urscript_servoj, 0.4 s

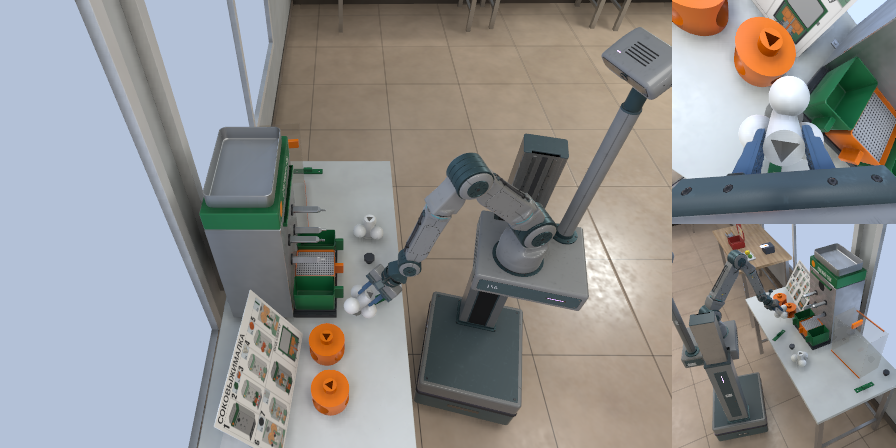R joints 60 39 0 127 21 -19 -57, 288 -461 168, 16 -53 -83, -47 -78 41, 41. Torso joints 599. Base. Camera 1153 -323 1547, -63 -17 -76, -26 97 -1
servoj([1.0506, 0.6726, -0.0086, 2.2080, 0.3664, -0.3317, -0.9919])
rq_move(159)
set_torso([0.599])
set_base([0.000, 0.000, 0.0000])

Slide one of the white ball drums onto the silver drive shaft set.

servoj([1.1375, 0.6849, 0.0091, 2.3252, 0.1968, -0.7387, -1.0271])
rq_move(181)
set_base([0.000, 0.000, 0.0001])
